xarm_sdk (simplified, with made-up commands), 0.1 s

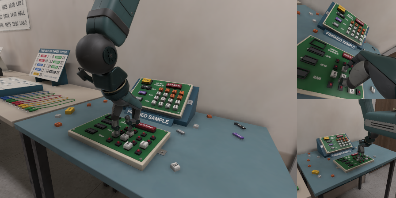R 363 12 55, -6 15 -99, 97 -24 -9, 18, tips 15 24 124, 15 70 125, 6 44 74. Base. Camera 63 -249 272, 82 50 -29, 53 -85 5
arm.set_servo_cartesian([363.1, 12.3, 55.1, -174.7, -7.8, 75.5])
arm.set_gripper_position(159)
arm.move_thumb(14.9, 24.1, 124.1)
arm.move_index(15.4, 70.3, 125.0)
arm.move_middle(6.1, 44.0, 74.1)
base.move(0.0, 0.0, 0.0)

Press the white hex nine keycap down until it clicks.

arm.set_servo_cartesian([361.9, 13.4, 66.2, -173.6, -7.5, 75.6])
arm.set_gripper_position(152)
arm.move_thumb(14.9, 25.1, 124.1)
arm.move_index(15.5, 70.5, 124.8)
arm.move_middle(6.0, 44.0, 73.9)
